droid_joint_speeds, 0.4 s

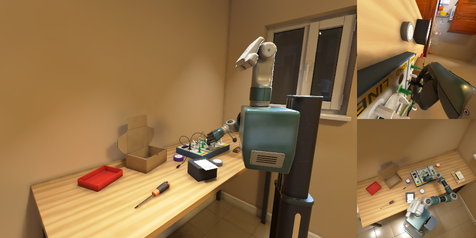R joints 111 135 -114 105 137 -65 -150, 292 -487 90, 84 -6 -54, 8 100 2, 1, tips 18 35 106, 18 58 107, 6 45 62, -10 43 56, -22 42 51. Torso joints 667. Base. Camera 170 723 453, 26 -95 -16, -96 -27 2

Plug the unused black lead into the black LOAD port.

[0.19, 0.12, -0.16, -0.07, 0.06, -0.03, -0.28, 1.00, 0.000, 0.000, 0.000, 0.000, 0.000, 0.000, 0.000, 0.000, 0.000, 0.000, 0.000, 0.000, 0.000, 0.000, 0.000, 0.000, 0.000, 0.000, 0.000]
